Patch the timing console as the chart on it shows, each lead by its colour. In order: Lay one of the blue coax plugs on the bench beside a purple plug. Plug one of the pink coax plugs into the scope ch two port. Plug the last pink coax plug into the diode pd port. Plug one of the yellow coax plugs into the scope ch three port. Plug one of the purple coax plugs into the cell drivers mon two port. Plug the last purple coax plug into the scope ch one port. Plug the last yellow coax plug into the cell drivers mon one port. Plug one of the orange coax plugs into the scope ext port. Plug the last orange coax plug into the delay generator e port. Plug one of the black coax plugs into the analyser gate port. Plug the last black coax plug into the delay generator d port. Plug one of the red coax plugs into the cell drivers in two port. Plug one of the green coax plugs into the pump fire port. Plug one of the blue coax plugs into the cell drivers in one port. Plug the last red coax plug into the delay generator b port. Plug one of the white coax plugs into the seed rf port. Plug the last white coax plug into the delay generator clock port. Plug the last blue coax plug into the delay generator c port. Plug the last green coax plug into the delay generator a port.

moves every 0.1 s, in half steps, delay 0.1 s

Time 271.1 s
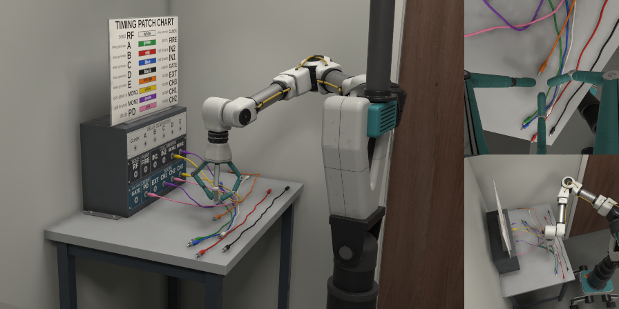C515 R493652664500600500586500448023t500482667i515509667m484509668e568555710

hold
R498498499
R497498500
hold
hold
hold
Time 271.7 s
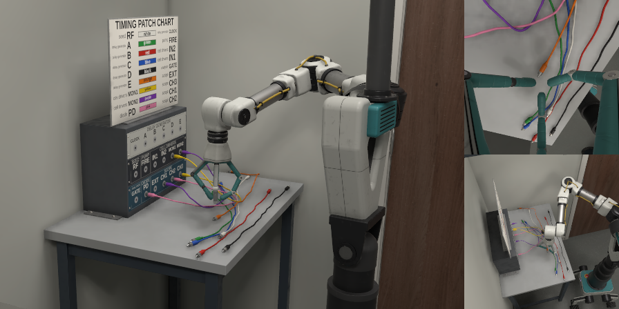C515 R492652664500600500586500448023t500482667i515509667m484509668e568556710

R509522508
R514544517500498500500
R520562526
R517562526500498500500
R512554516
R508546507500498500500
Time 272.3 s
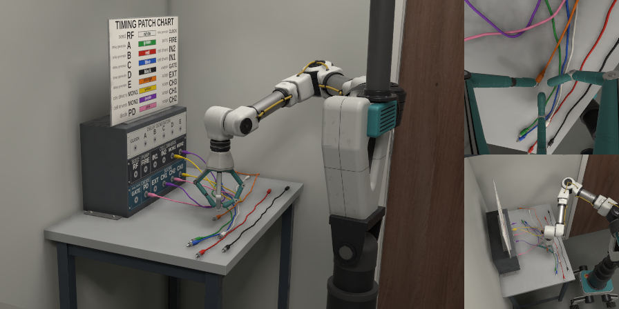C515 R495660668500600500586500449023t500482667i515509667m484509668e571560711

R502532501
R501522498
R500510497
hold
hold
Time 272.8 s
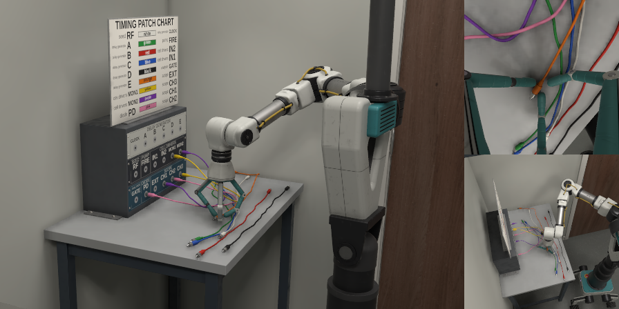C515 R496668669500600500586500450023t500482667i515509667m484509668e571564711

hold
Rt500503500i498498500m503499500
R501498498t500505500i496497500m505497500
Rt500505500
Rt500505500i496498500m504497500
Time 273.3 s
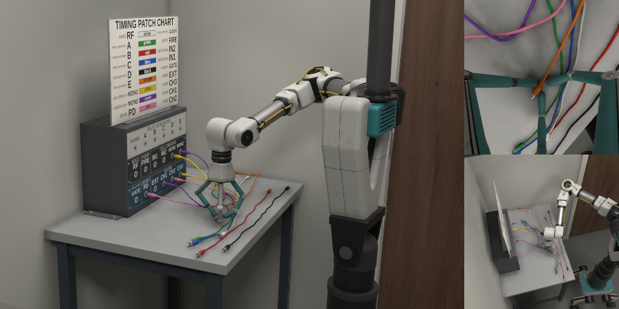C515 R496668669500600500586500450018t500485667i514507667m487508668e571564711

Rt500499500i496498500m500500499
Rt500501499i499499499m502498498
Rt500506497i495497497m506496496
Rt500510495i493495495m510494495
Ri492495495m509494495
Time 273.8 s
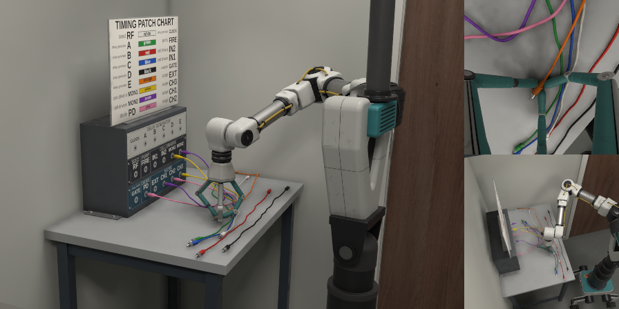C515 R496668669500600500586500450011t500487667i509506667m490507667e571564711

Rt500509495
Rm505493496
Rm505493496
hold
hold
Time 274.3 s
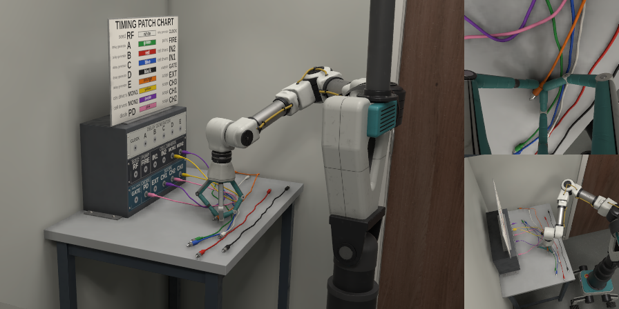C515 R496668669500600500586500450007t500488667i506506665m495507666e571564711

R498488493t500512494i492493495m508491494
R495478488502502501500t500512493i491492494m509490493
R487468475
R482466466m509490493e475480492
R474468454500502500500
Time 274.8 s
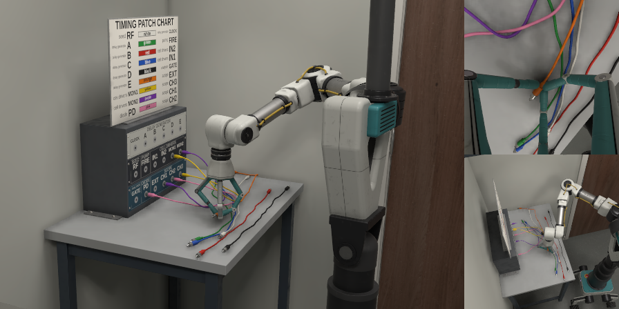C515 R495665667500600500586500449006t500489666i505506665m495507666e570563711

R469472447
R466478441500502500500
R465480440
R463482439
R466484441
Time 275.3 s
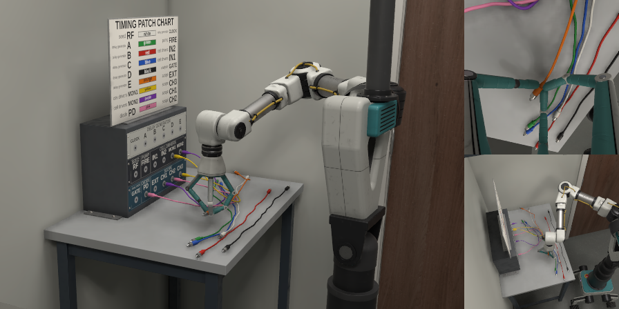C515 R488660656500600500585500448006t500489666i505506665m495507666e561560707

R477488456
hold
hold
hold
hold
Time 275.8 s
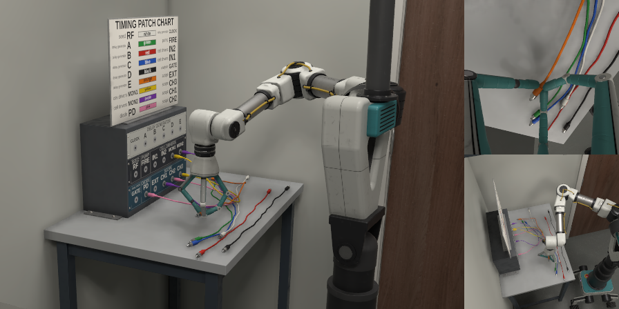C515 R484658650500600500585500448006t500489666i505506665m495507666e553560704

hold
hold
hold
hold
hold
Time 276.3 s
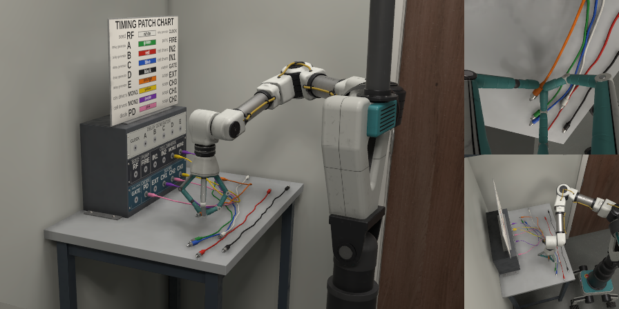C515 R484658650500600500585500448006t500489666i505506665m495508666e554560704

hold
Rt500511495i491491493
hold
hold
hold
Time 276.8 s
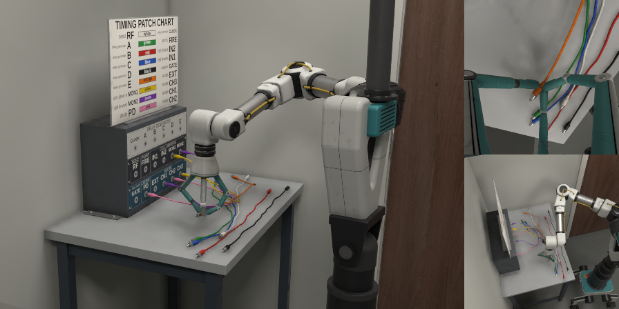C515 R484658650500600500585500448006t500489666i505506665m495507666e554560704

hold
hold
R500484497500502500500
R500468497500504500500t500516490i485488488m514486487
R493446502499510504500t500519488i483487485m517484485e516470506
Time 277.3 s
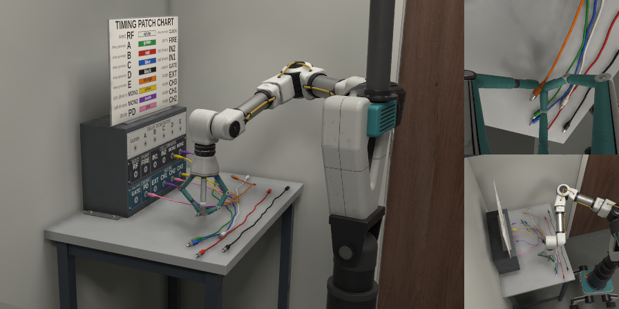C515 R484657650500600500585500448006t500489666i505506665m495507666e554560704

R484432510498516506500i482486485
R465418525496528510500m518484484
R446412541495540514500
R432412560497550519500
R427420572497558521500
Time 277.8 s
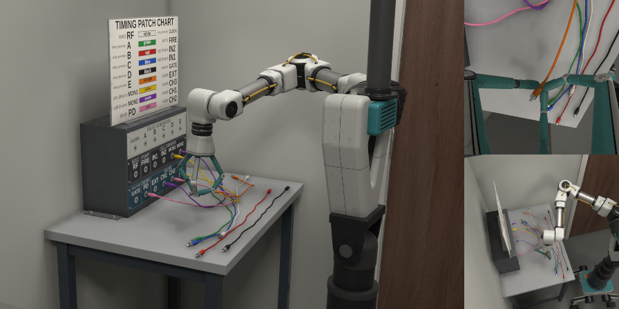C515 R477642655493600498574504433005t500489665i505506665m496508665e557554705

R433438583499562523500e532482512
R445460587500562524500
R464488590505562525500
R480512594506560527500
R492540594507558525500
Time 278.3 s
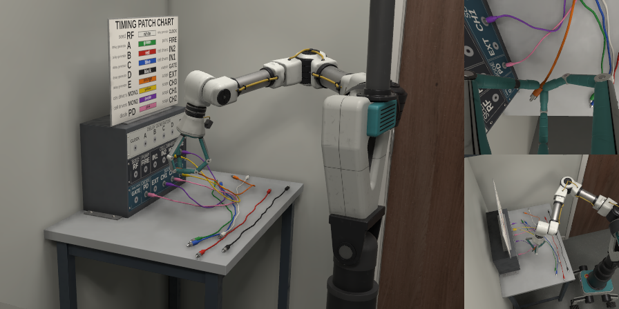C515 R464633673477597505537514408005t500490665i505506665m496508665e563551707

R497560595510554522500t500518490m517485485
R492574594508548518500
R482578591510542516500
R474576578508534512500e489546498
R468572565508524509500e477540493
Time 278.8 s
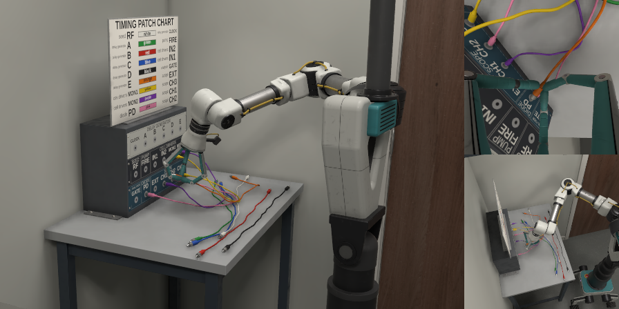C515 R461646695468593521499522402005t500490665i505506665m496508665e569560710

R462566544506514505500
R462560528
R464550517
R470540511502502501500
R479524506
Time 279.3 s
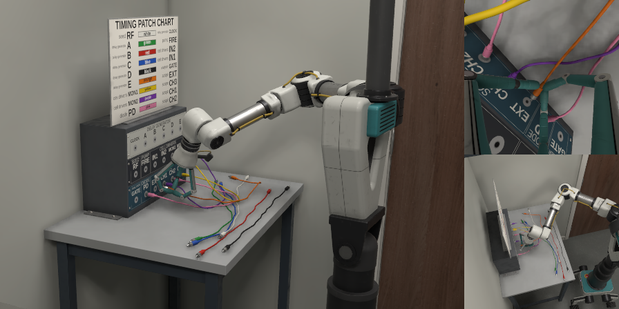C515 R453660704468591526490524403005t500490665i505506665m496508665e563567708

Rt500517491i482486484
hold
hold
R501498498
hold
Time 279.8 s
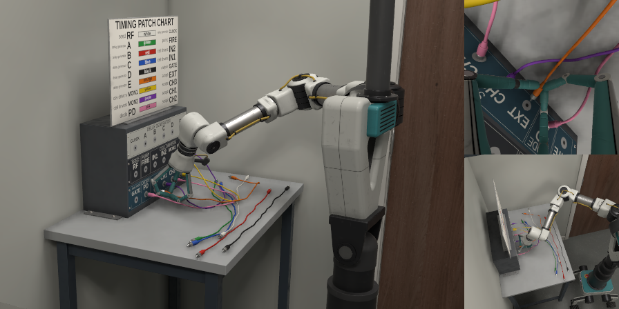C515 R451662705468591527489524404005t500489665i505506665m496508665e560570707

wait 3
R500496497
R496496499t500514494i485488487m513487489
R490496499t500511496i487490489m511488491
R487496499t500510497i490492493m509490493
R486496498498500499500t500509496i492493494m507491493
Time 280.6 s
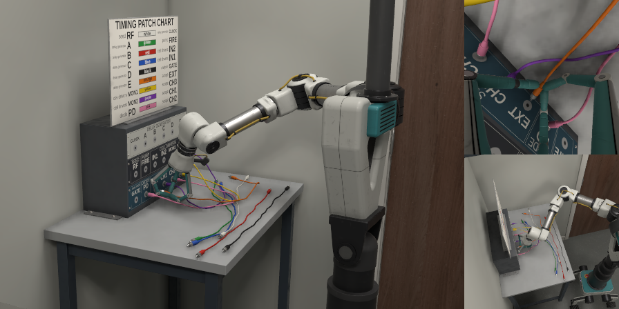C515 R451662705468591527489524404005t500489666i505505665m496507665e560570707

R486494498t500509496i493493494m506491494
R487492499i494494495m505492495
R490492499t500508496
R492488501t500508497i494494496
R495486503500500503500m504492496
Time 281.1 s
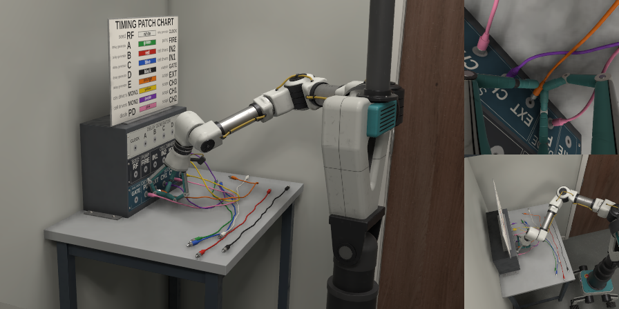C515 R448662705468591526489524403006t500488667i505506665m496508666e557569706

R497484503502500504500i495495496
R499480502503500505500t500508496m503493496
R498480496503500505500
R497482492502498504500
R493484486503494503500m502492496
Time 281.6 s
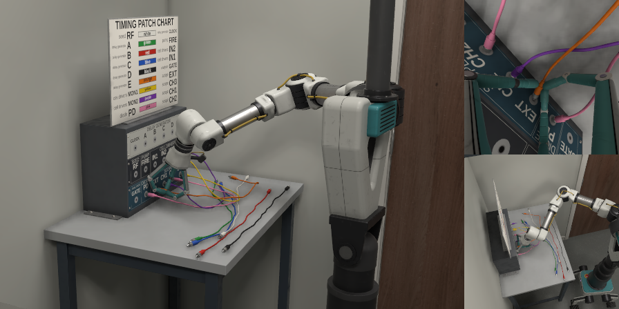C515 R448660706466590527489525404006t500488668i507505665m497508666e559569706

R493486483506490502500
R490490481507488504500i494496497
R490492484509488508500
R491496486509490514500
Rt500511494i493494496m504492496
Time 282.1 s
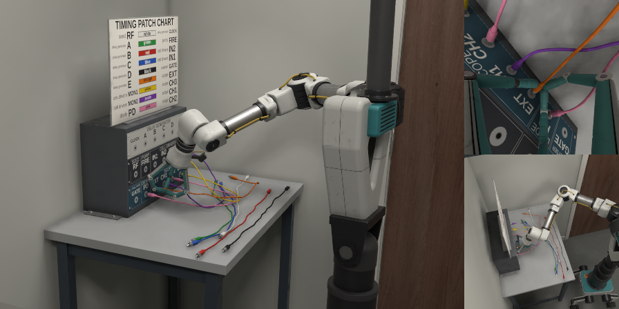C515 R447658704462588528494528404007t500487668i507506665m497507666e560569707

hold
hold
hold
R491496492t500512494i491492495m507491494
R489496491500498500500t500519488i483487488m515486487e490494496
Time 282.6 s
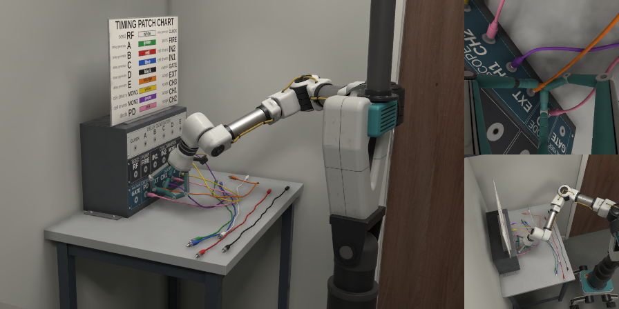C515 R446658703457585530495530405007t500488667i506506665m496507666e562571708

R485496490t500524483i478484483m520483482
R482494493i477484482m521483481
R481494494
R480494496
R477494496
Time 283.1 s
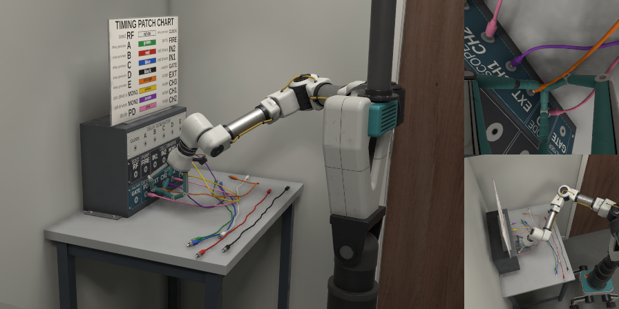C515 R446658703457585530495530405006t500490665i505507665m497508666e560570707

R477494496
R478494494
hold
hold
R487494491i479483482m521483482
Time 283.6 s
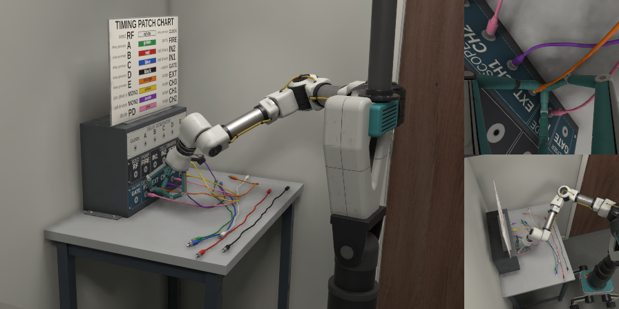C515 R445658704457585530494530405006t500490664i505508665m497508666e559570707

R489494491t500515491i485487488m514487488
R494494489t500502499i499495497m500495497
R498494487t500493503i509501502m490501502
R502492486t500492503i511502502m488502502
R509490487498502499500t500494502i512502502m488503502
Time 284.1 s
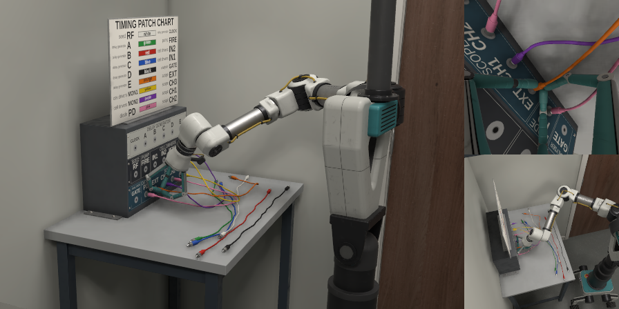C515 R444658703456585529495530405012t500485667i510507666m494507665e560570707

R517484486494508498500t500497501i505502501m489502502
R524474484490514496500i500501500m492501502
R534458479484520494500t500501500i498500500m494500502
R544444480478526489500m500499500
R557436489473530485500m503499499
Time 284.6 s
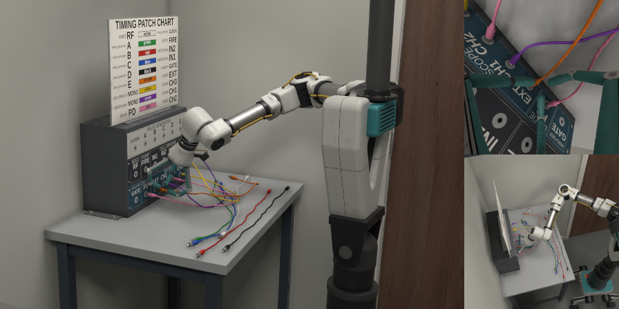C515 R449653700460588527488524404027t500481668i516509667m480510668e562568708

R570434508472532484500
R588444536476532485500e559462520
R598454564481532486500m501500500e574468522
R598464588485534487500e578478520
R592470607488534487500e573484516
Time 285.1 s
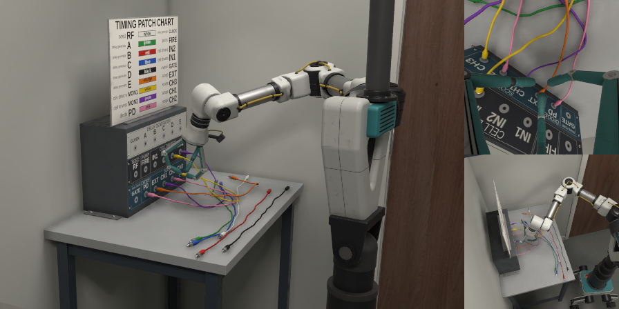C515 R466642705475595519468510406024t500481668i516509667m484509667e572560711

R581478621489536488500e555488510
R573486630489536488500
R567494636488536489500
R566504637486536488500
R570510636485536490500
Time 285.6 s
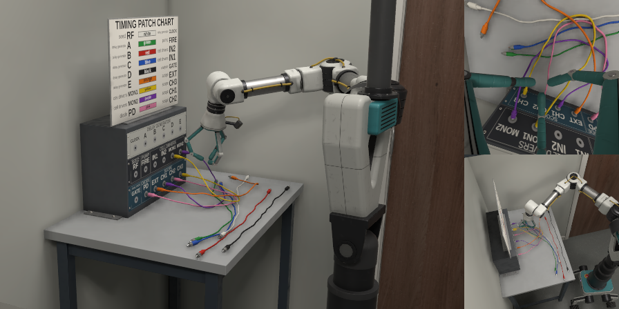C515 R483639732487598515445505416024t500481668i516509667m484509667e584558714

R574512631487536491500e506506502
R576512622488534492500
R576510614490532494500
R571510604490530494500
R564508591490526496500
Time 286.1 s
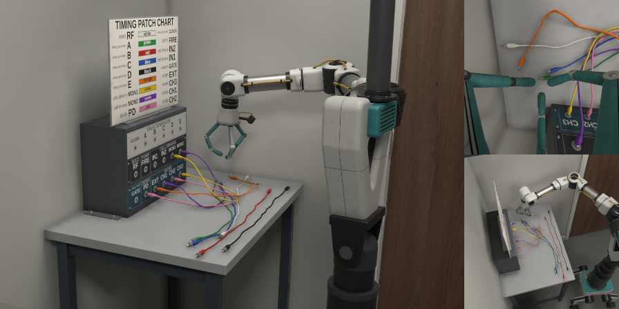C515 R499643758496600506426501432024t500481668i516509667m484509667e586559714

R545506561494518498500
hold
hold
hold
hold
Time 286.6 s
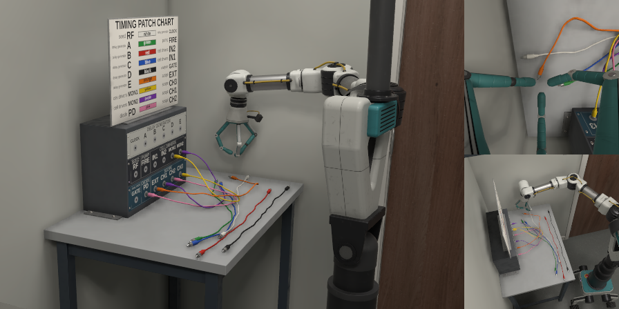C515 R506644768497600503420499440024t500481668i516509667m484509667e585561714

hold
R500522494498496499500
R498548493497490497500e471518496
R498570493497488497500
R498574493498486496500
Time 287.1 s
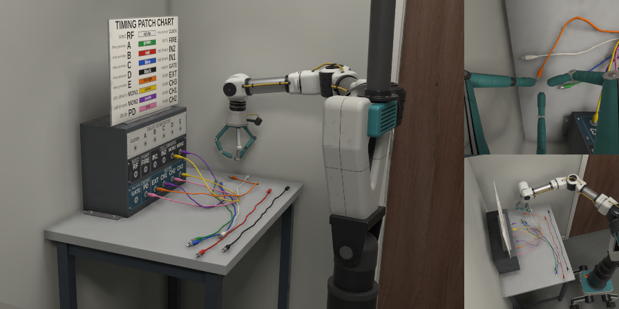C515 R506649768498600502422500438024t500481668i516509667m484509667e584562714

R499572492498488496500
R499566492498488496500
R498556493498492499500
R500544494
R501530496
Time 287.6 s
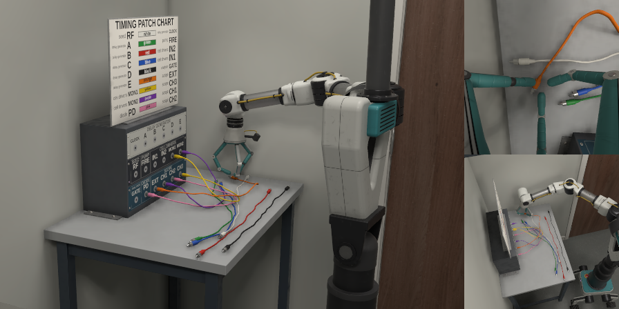C515 R506664767501600500427500431024t500481668i516509667m484509667e578568713

R504520495
R503510497
hold
hold
hold
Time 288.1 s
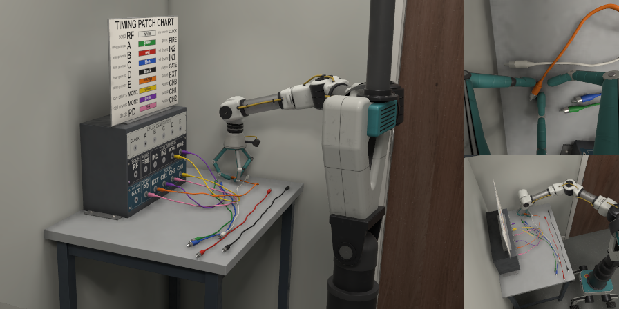C515 R506668767500600500427500431024t500482668i516509667m484509667e578571712

Rt500505500i496497500m504498500
hold
Rt500505500i496498500m504498500
Rt500500499i496498500m499500500
Rt500499500i496498500m499500500
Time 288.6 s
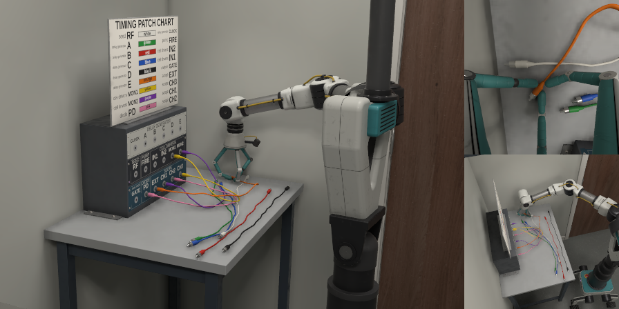C515 R506668767500600500427500431015t500486668i512507667m488508668e578571712

Rt500501500i500499500m501499500
R501496496t500505498i498498498m505497498
Rt500508496i494496496m508495496
Rt500509495i491495494m510494494
Rt500509495
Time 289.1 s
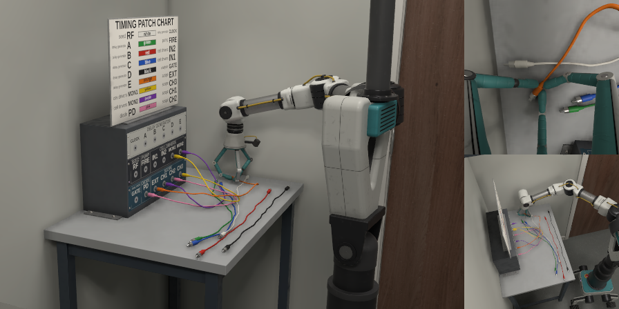C515 R506668767500600500427500431009t500487667i507505666m491507666e578571712

Rm506494496
hold
hold
hold
hold
hold
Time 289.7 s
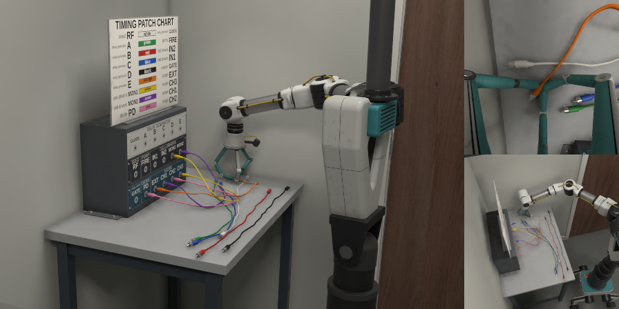C515 R506668767500600500427500431006t500488666i505506665m494507665e578571712

R501494496
hold
hold
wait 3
R501484496t500510496i494493496m506493496
R501468496503498500500t500512494i492492494m509491494
